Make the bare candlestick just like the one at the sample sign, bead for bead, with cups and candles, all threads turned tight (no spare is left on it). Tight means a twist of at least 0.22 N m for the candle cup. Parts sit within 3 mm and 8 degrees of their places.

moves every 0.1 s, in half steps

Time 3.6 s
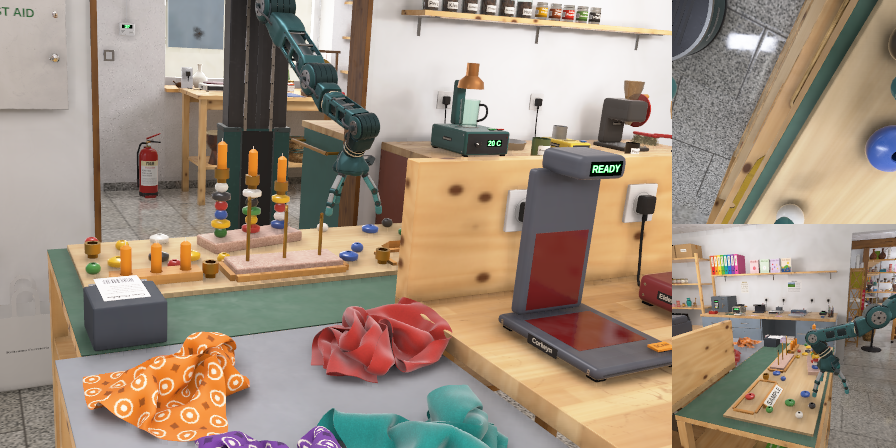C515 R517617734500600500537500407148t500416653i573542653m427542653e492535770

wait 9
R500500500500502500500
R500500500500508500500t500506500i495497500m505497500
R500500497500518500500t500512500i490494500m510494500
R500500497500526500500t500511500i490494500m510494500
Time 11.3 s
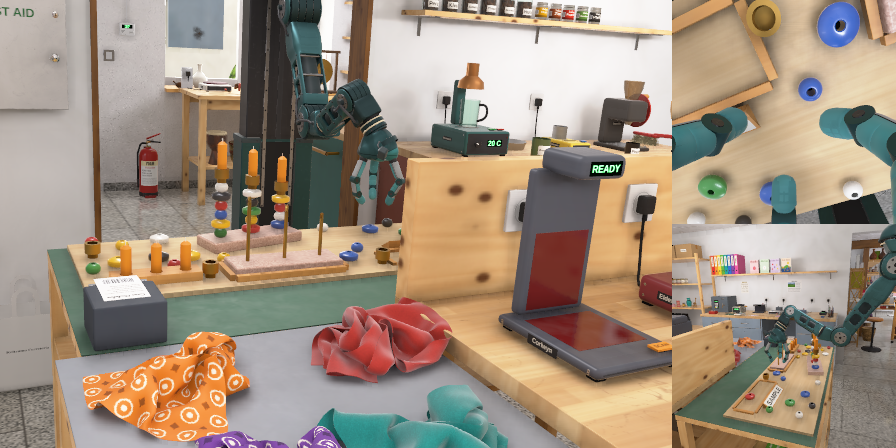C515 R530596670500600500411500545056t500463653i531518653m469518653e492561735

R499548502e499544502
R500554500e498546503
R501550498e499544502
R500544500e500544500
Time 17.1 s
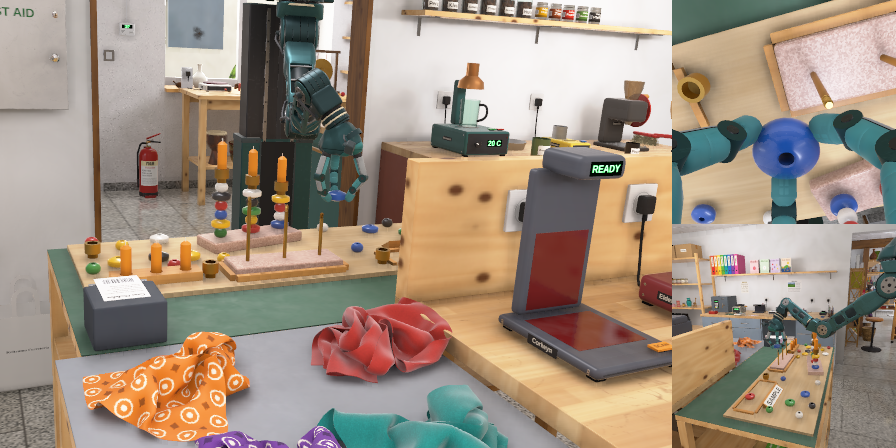C515 R507589643500600500406500535038t500474652i524514652m476514652e484558709

R472498480500538500500
R473500479499540502500
R473502479499540502500
R480512484500534500500i478489489m523488488
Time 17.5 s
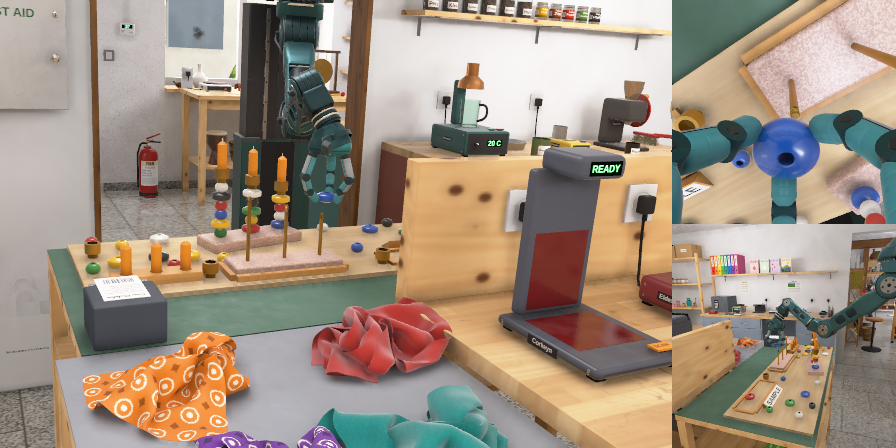C515 R501589639500600500420500560038t500474652i524514652m476514652e482558709

R484522488500526500500i478489489m523488488
R491524495499516502500i478489489m523488488
Ri478489489m523488488
R500502500i478489489m523488488
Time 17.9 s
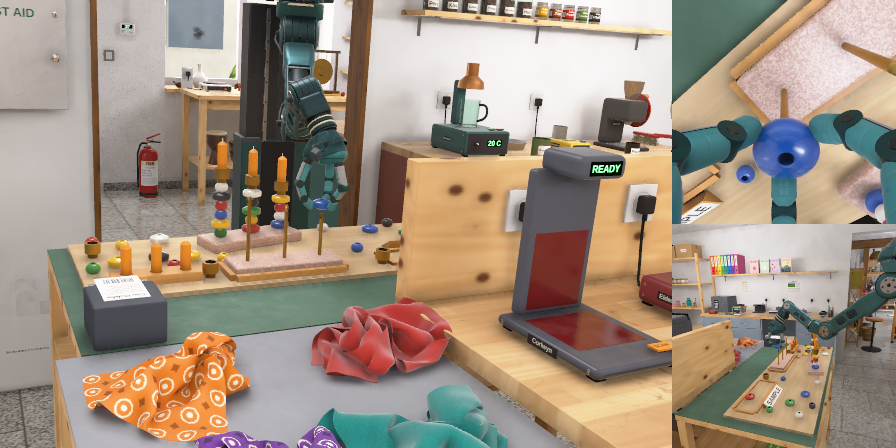C515 R500593638500600500426500568038t500474652i524514652m476514652e482560711

R500498500498500499500i478489489m523488488
R500500500i478489489m523488488
R500500500500500500500i478489489m523488488
R500502500i478489489m523488488
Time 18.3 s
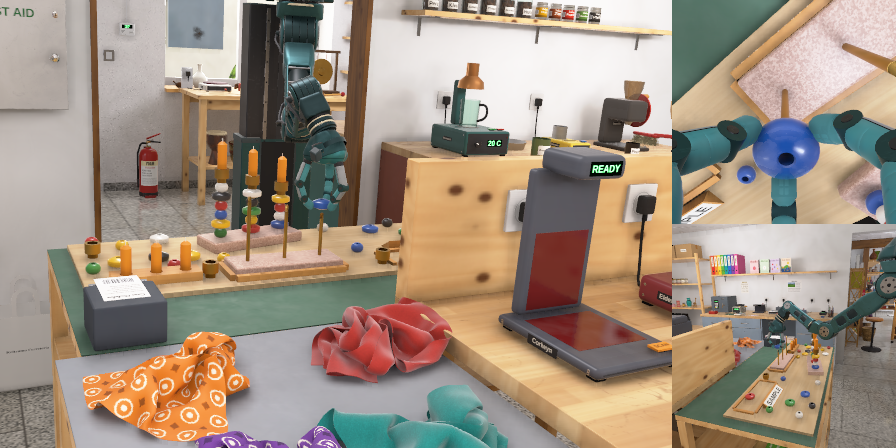C515 R500593638500600499427501568038t500474652i524514652m476514652e481560711

R501508498i478489489m523488488
R501516498i478489489m523488488
R500520500i478489489m523488488
R500522500i477489489m523488488
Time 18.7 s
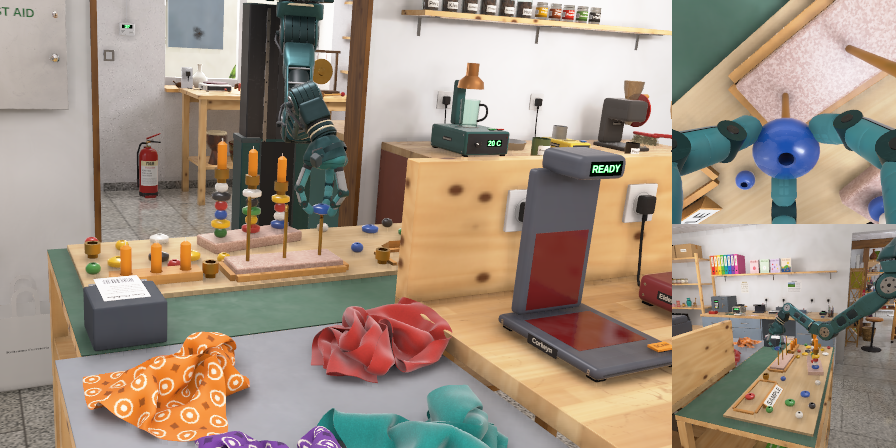C515 R500596637500600500426500568038t500474652i524514652m476514652e482561711

R500528500i477489489m523488488
R500544500i477489489m523488488
R500564500i477490489m523488488
R502580501i477490489m523488488
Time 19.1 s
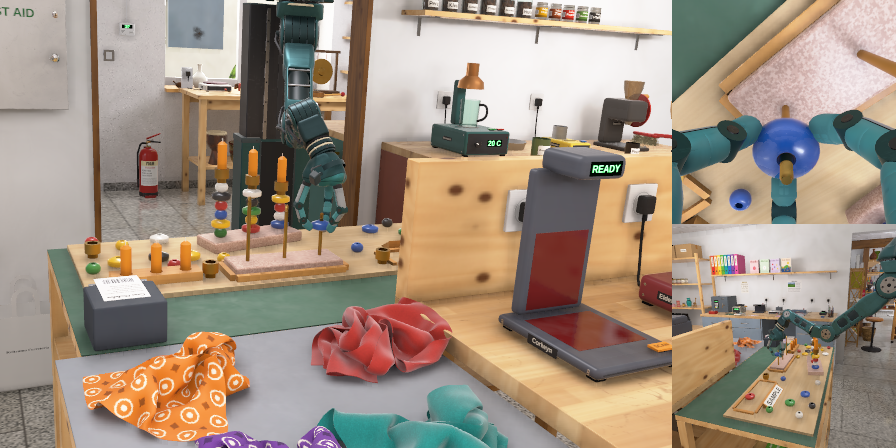C515 R500607637500600500426500568038t500474652i524514652m476514652e481563713

R500584500i477490489m523488488
R499568502i477490489m523488488
R499538502i477490489m523488488
R500514500t500508497i488495496m512494495
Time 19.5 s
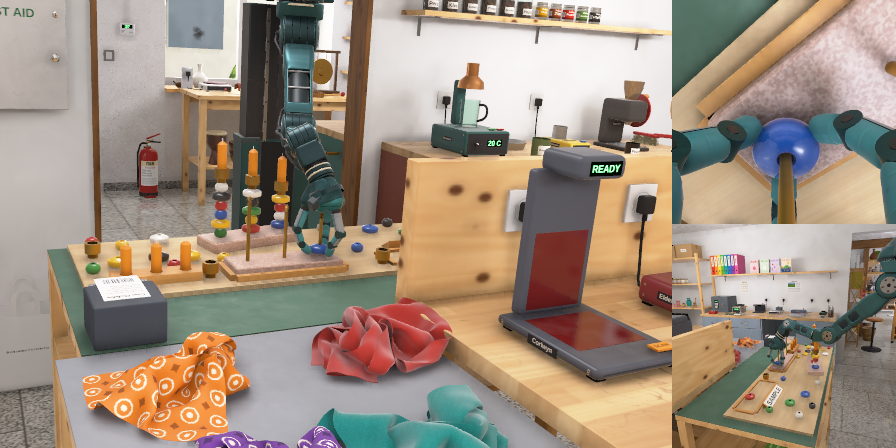C515 R500619637500600500426500568038t500474652i524514652m476514652e481565715

R500504500t500499500i499500500m501500500
R500502500i501500500m499500500
Rt500499500i501501500m499501500
Rt500498500i501501500m499501500
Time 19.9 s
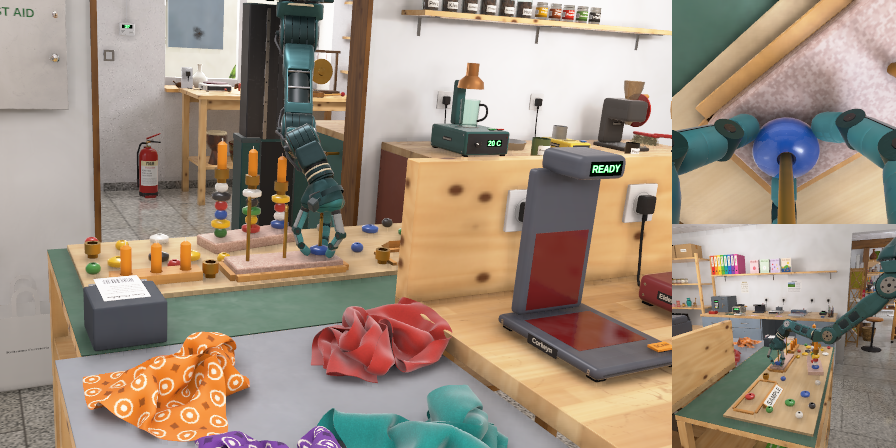C515 R500620637500600499426500568042t500472652i526515653m474515653e481565715

Rt500498500i502501500m498501500
Rt500493500i506503500m494503500
Rm493504500
hold
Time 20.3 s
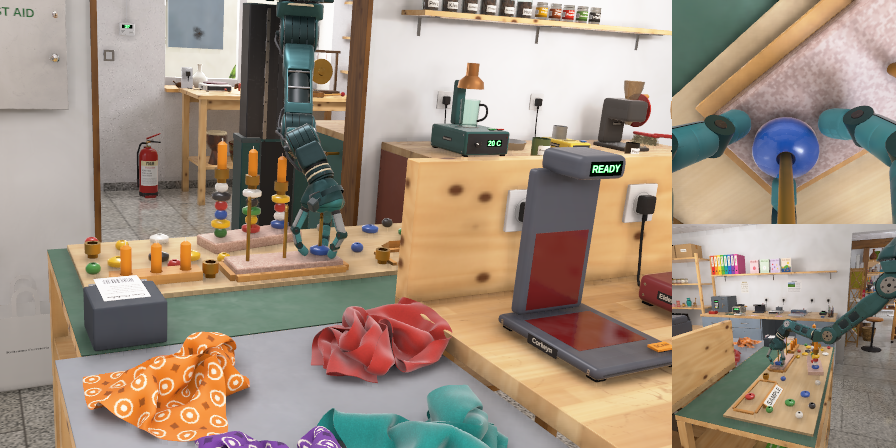C515 R500620637500600499426500568054t500465652i531518653m469518652e481565715

R500496500m496502500
R500468500500498500500
R500432500500494500500i499500500m501500500
R500404500500490500500m502499500
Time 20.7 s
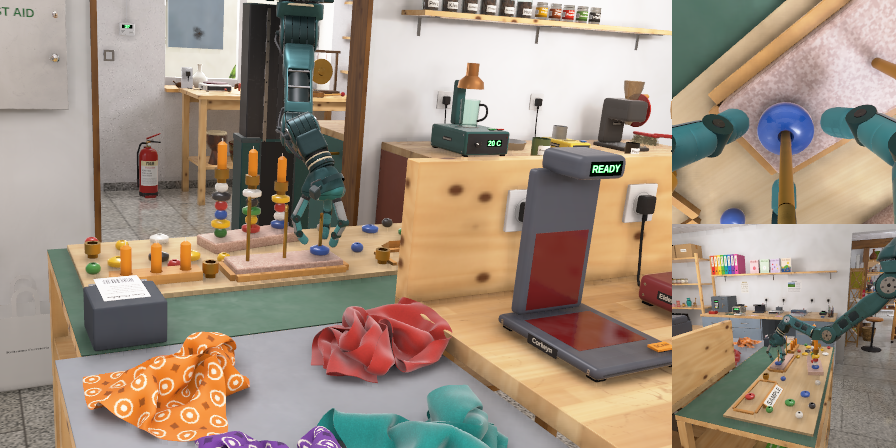C515 R500610637500600499425501566057t500465652i532518653m467519652e481564715

R503392502500486500500
R519404515502480501500
R539428531503474500500
R557464548503466500500
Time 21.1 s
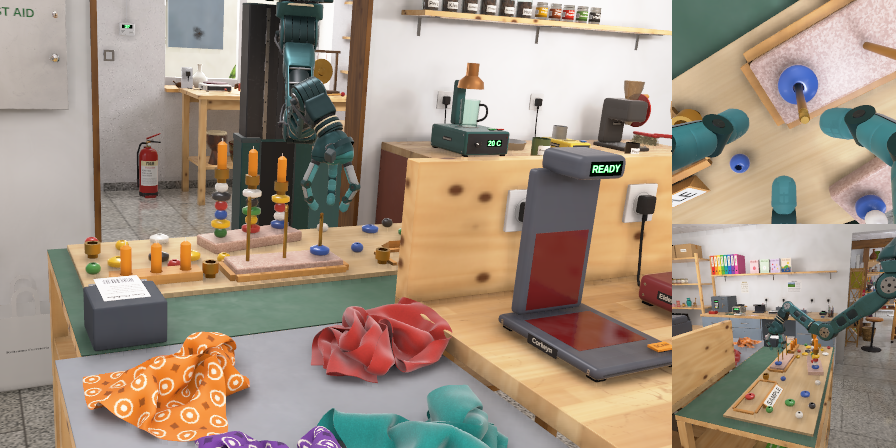C515 R505592642500600499415501553055t500465652i531518653m468518652e483561712

R568494556500462500500t500502500i498499500m502499500
R572514560500460500500t500505500i495497500m504498500
R572522560503462500500m504498500
R574524561503464500500t500504500i496497500m504498500
